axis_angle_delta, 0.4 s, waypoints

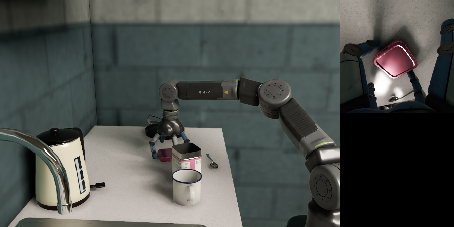R 607 -171 15, 3 -2 -100, -72 -69 -1, 93, tips 0 -61 147, 108 0 135, 0 49 146, -108 0 134. Camera 65 935 555, 42 -86 -29, -90 -44 0

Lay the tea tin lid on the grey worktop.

position: 0.0 0.0 2.8; rotation: 0.69 -0.72 0.05 0.3; gripper: 9.9; thumb: 0.0 0.4 0.0; index: 0.5 0.0 -0.4; middle: 0.1 1.1 0.0; ring: -0.7 0.0 -0.6
